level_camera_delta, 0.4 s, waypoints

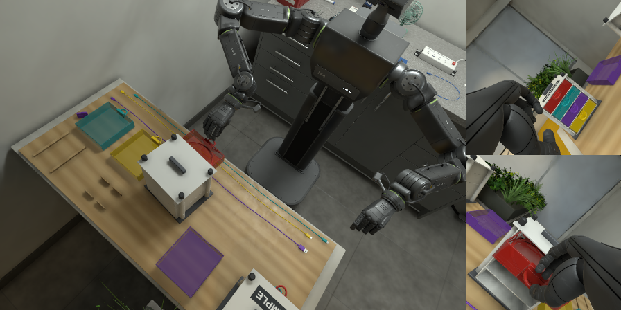R 49 802 547, -23 93 -29, -58 -36 -73, 16, tips 12 25 104, 18 54 105, 4 54 105, -10 54 102, -23 56 91. L 459 753 230, -34 86 -38, 75 49 44, 15, tips 14 -20 90, 14 -59 91, 5 -37 62, -8 -34 55, -18 -33 50. Base. Camera 1010, 12 85 51, 99 -14 0

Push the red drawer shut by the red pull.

R520527522487509511501t500500500m500500500r500499500l500500500 L500500500500500500501t500501500i500500500m500500500r500500500l500500500 B500500500
